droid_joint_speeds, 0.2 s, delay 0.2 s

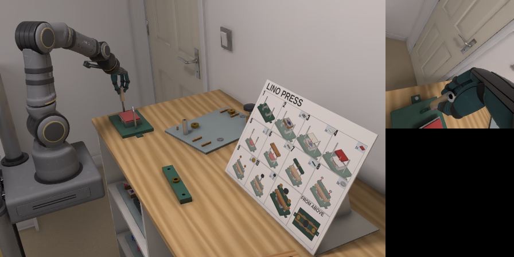R joints -11 0 32 120 -7 23 16, 366 304 1067, -2 6 -100, 82 57 2, 11, tips 13 26 104, 20 49 106, 5 49 105. Torso joints 593. Base. Camera -3 -1289 1652, 34 83 -43, 91 -41 -7

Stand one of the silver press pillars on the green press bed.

[-0.14, 0.13, -0.13, 0.07, -0.46, -0.16, 0.43, 1.00, 0.000, 0.000, 0.000, 0.000, 0.000, 0.000, 0.000, 0.000, 0.000, 0.000, 0.000, 0.000, 0.00]
